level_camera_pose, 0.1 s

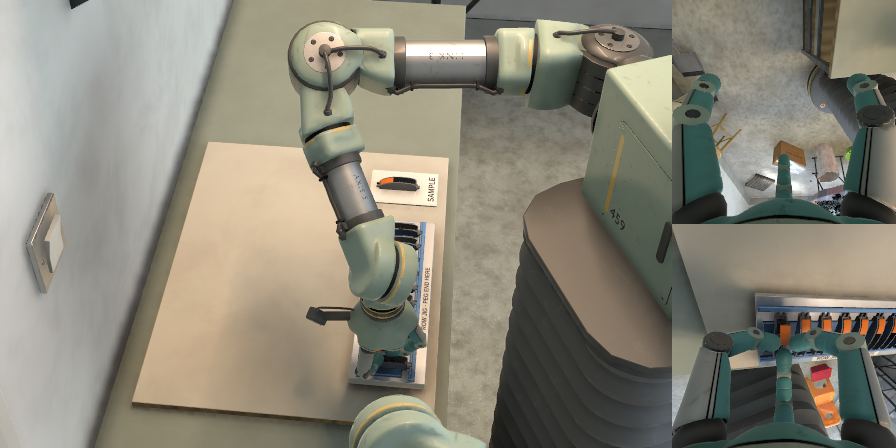R 57 1240 963, 3 98 21, 51 -19 84, 9, tips 0 -13 133, 12 8 133, -9 5 131. L 49 1008 496, 0 100 0, -31 0 95, 142, tips 0 82 147, 71 -41 147, -71 -41 147. Base. Camera 2113, -1 71 70, 100 1 0
R514810491503598521551481584009t500500500i500500500m500500500 L512752374500600500469500595142t500500500i500500500m500500500 B500500500

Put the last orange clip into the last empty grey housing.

R514810491503598521551481584006t500501499i498497498
